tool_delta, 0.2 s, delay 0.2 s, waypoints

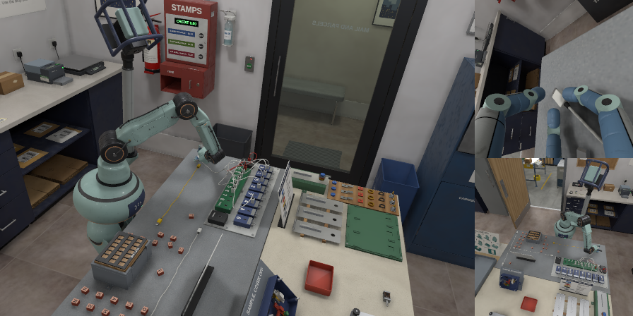R -135 1110 1788, -40 50 77, 23 87 -45, 26, tips 0 -21 147, 18 11 146, -18 10 147. Base. Camera 2023, 4 53 85, 100 -8 0

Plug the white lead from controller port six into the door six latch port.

R499509514500500500485t500508500i494496500m506497500 B500501500
